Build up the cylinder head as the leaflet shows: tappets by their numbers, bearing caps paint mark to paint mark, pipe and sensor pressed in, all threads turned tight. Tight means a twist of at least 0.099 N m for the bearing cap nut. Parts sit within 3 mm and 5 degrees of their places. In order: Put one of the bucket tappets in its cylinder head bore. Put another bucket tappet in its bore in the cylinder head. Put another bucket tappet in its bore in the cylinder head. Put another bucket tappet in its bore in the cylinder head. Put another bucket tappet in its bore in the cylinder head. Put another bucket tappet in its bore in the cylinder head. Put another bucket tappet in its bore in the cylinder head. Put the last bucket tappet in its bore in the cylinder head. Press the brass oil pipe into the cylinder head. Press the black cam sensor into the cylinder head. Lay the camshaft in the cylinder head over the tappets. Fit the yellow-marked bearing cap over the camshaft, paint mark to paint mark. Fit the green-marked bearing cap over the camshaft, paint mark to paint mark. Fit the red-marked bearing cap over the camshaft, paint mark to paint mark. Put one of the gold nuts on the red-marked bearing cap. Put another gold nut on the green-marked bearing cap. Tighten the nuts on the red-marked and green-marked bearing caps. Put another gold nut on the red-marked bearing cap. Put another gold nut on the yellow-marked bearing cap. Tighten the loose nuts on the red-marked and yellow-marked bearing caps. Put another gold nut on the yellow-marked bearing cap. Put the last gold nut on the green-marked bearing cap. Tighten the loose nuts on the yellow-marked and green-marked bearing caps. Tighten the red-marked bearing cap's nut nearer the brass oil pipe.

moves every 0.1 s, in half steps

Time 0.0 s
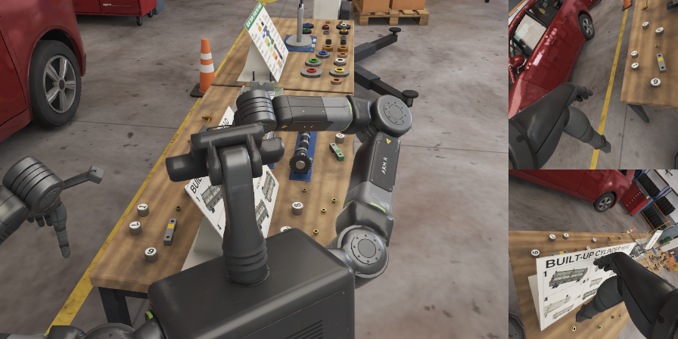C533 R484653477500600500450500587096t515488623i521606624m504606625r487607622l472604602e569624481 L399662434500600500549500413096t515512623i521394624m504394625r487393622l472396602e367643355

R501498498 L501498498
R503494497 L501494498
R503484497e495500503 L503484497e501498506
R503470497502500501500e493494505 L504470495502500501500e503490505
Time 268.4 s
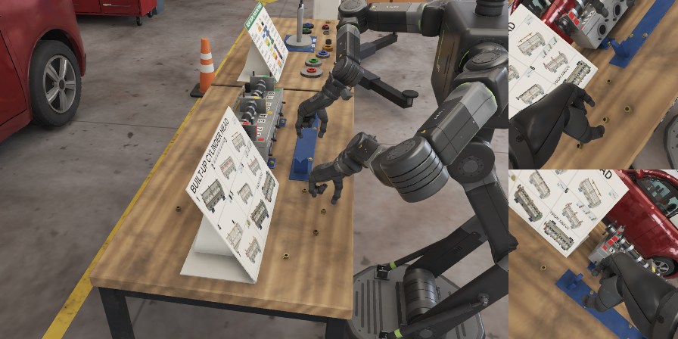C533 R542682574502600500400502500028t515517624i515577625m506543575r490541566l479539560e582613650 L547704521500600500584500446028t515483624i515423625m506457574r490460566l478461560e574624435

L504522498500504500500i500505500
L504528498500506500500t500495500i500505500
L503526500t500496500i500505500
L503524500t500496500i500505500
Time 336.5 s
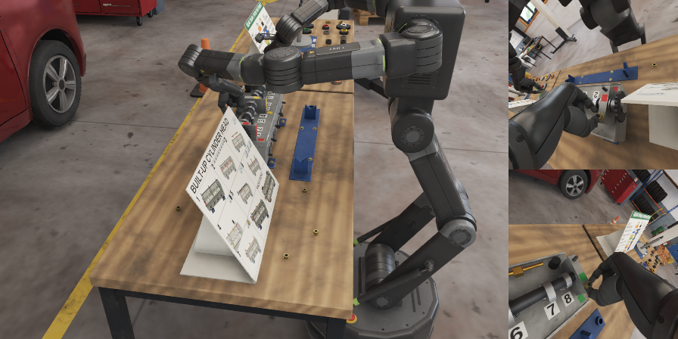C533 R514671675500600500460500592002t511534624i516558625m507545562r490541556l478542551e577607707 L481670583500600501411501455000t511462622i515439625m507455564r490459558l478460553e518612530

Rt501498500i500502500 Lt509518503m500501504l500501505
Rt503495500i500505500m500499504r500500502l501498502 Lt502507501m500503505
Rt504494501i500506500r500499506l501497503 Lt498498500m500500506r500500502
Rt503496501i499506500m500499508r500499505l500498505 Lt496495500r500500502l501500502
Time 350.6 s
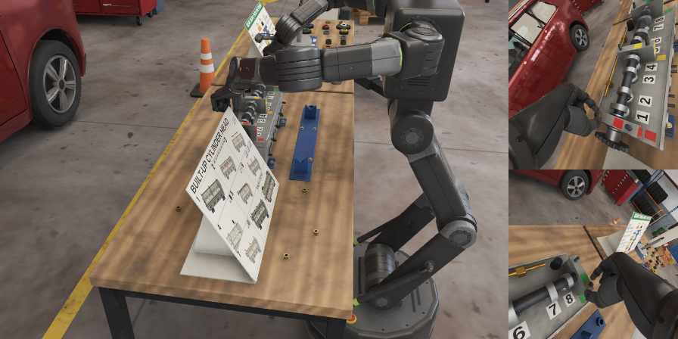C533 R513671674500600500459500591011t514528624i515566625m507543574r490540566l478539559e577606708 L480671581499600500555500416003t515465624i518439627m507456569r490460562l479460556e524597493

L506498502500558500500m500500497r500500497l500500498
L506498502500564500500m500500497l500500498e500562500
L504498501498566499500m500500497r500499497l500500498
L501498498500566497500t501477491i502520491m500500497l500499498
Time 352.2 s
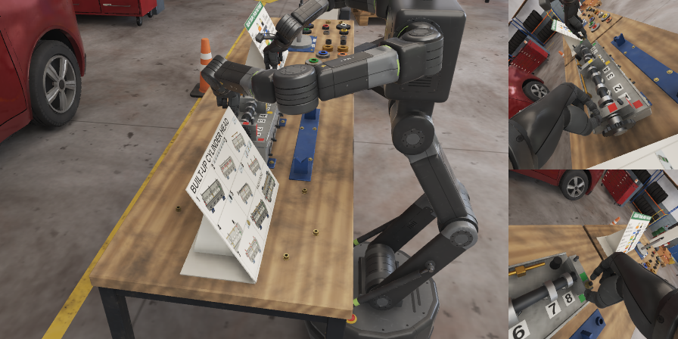C533 R514671674500600500459500591011t514528624i515566625m507544574r490540566l478539559e577606708 L482672581501600500486501401000t518464623i520451622m507455564r491458557l478459552e522611499

Lt499506500i499488502m500501502r500501502l500500501
Lt498506501i496484504m500501505r500502503l500500503
Lt498505501i496481504m500500506r499501506l500500503
Lt498503501i496491502m500500506r499500504l501502505
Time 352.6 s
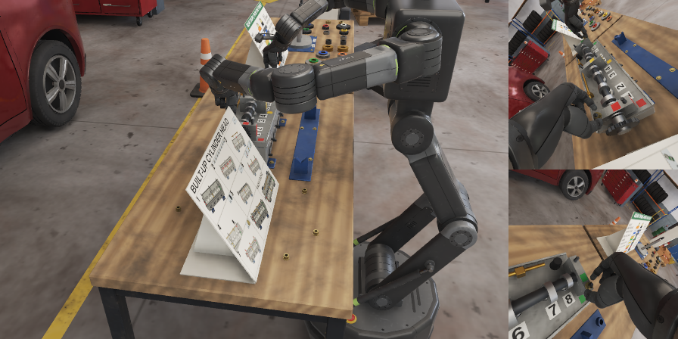C533 R513671675500600500459500591011t514528624i515566625m507544574r490540566l478539559e577606708 L480671582500600500486500401010t516470624i516433626m507456569r490460561l478459555e522611499

Li498499500m500500505r500500502l501501503
Lt499501500r500500502l500500502
Li500503499r500500502l500500502
Lm499500501r500500502
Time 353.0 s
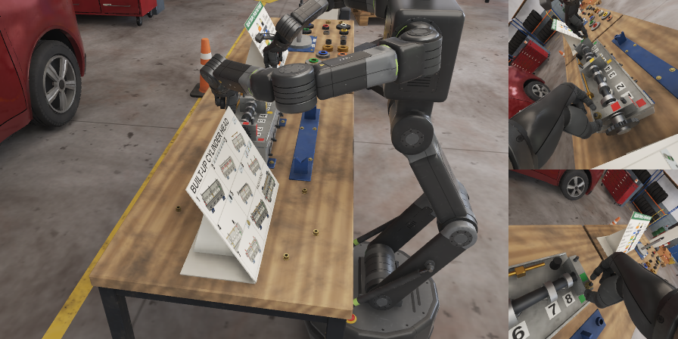C533 R513671674500600500459500591011t514528624i515566625m507544574r490540566l478539559e577606708 L480671582499600500486500401011t515471624i515434625m507456573r490460564l478460559e522611499

Li500501500r500500502
L501500498500484500500m500500501
L501500498498452499500e509472473
L501498498500428500500
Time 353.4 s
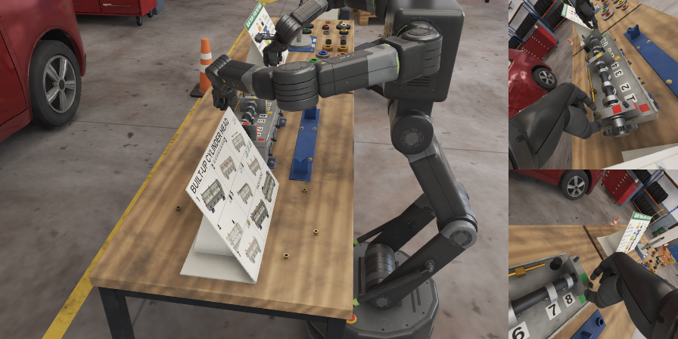C533 R513671675500600500459500591011t514528624i515566625m507544574r490540566l478539559e577606708 L480671581500600499509499400011t515471624i515434625m506456574r490460566l478460559e523608496

L503494497502428501500e507446475
Re498500499 L504496498502436501500
L503498500501438498500e500468497
L502496501501442498500
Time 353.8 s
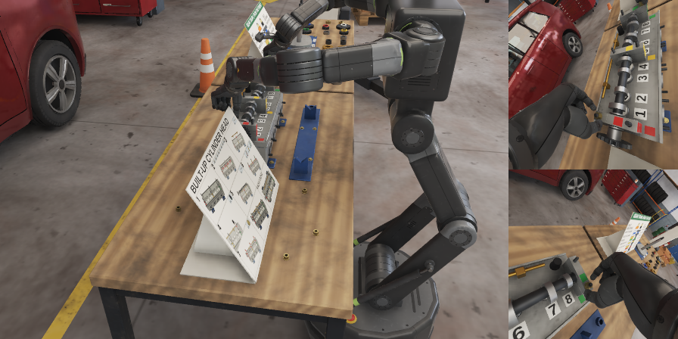C533 R513671675500600500459500591011t514528624i515566625m507544574r490540566l478539559e577606708 L480671581500600500554500416011t515471624i515434625m507456574r490460566l478460559e524598493

L501504498500450500500
L500494500502470501500
hold
hold
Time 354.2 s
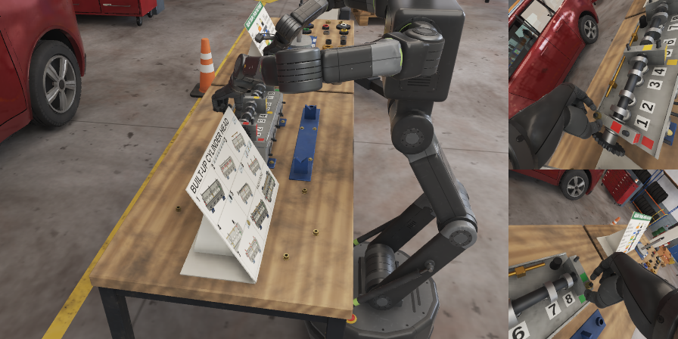C533 R513671674500600500459500591011t514528624i515566625m507544574r490540566l478539559e577606708 L480671581500600500568500427011t515471624i515434625m507456574r490460566l478460559e524598493

hold
L501498498500504500500t500497500i500504500
L501498498500506500500t499496500i500505500
L501498498500506500500t500496500i501505500
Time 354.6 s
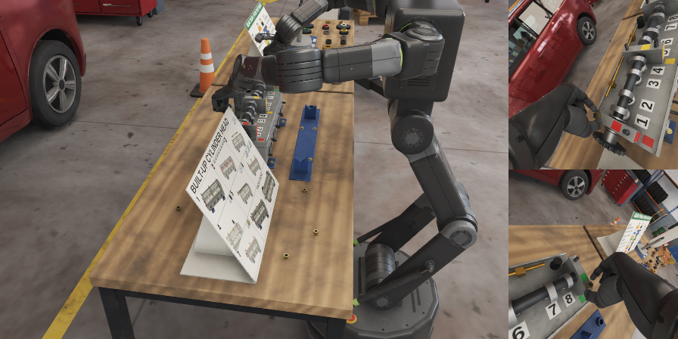C533 R513671675500600500459500591011t514528624i515566625m507544574r490540566l478539559e577606708 L480671581500600500566500425006t515468624i515438626m507456574r490460566l478460559e524598493

Lt500496500i501505500
Lt500496500i500505500
Lt500501500i500505500
L501498498500502500500t500496499i500505499
